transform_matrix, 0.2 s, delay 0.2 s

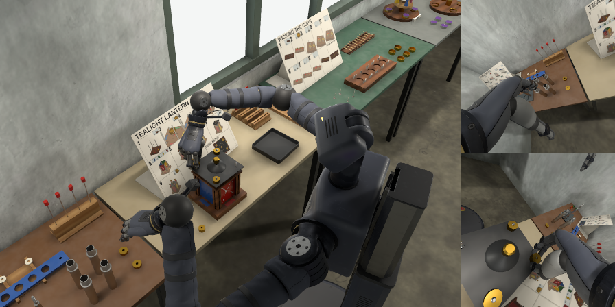R 559 -75 191, 0 0 -100, -14 99 0, 16, tips 15 31 124, 25 61 126, 6 63 125, -10 42 56, -22 42 51. L 443 344 347, 0 0 -100, -100 0 0, 96, tips 15 12 123, 21 -106 124, 4 -106 125, -13 -107 122, -28 -104 102. Base. Camera -26 826 1287, 32 -64 -70, -90 -45 0
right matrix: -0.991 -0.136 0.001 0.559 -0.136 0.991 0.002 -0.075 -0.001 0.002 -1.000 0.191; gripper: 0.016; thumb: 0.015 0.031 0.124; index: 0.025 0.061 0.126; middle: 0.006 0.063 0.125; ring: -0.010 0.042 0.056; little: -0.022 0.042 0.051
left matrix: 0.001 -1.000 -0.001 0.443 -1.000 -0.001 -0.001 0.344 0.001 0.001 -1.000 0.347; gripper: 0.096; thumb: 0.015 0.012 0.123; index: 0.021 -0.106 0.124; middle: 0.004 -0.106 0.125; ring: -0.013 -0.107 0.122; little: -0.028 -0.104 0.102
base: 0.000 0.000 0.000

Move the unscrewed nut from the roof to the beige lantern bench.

right matrix: -0.955 -0.298 0.000 0.559 -0.298 0.955 0.002 -0.076 -0.001 0.002 -1.000 0.195; gripper: 0.001; thumb: 0.015 0.043 0.120; index: 0.023 0.054 0.123; middle: 0.006 0.056 0.123; ring: -0.010 0.043 0.056; little: -0.021 0.041 0.051
left matrix: 0.001 -1.000 -0.001 0.443 -1.000 -0.001 -0.001 0.343 0.001 0.001 -1.000 0.347
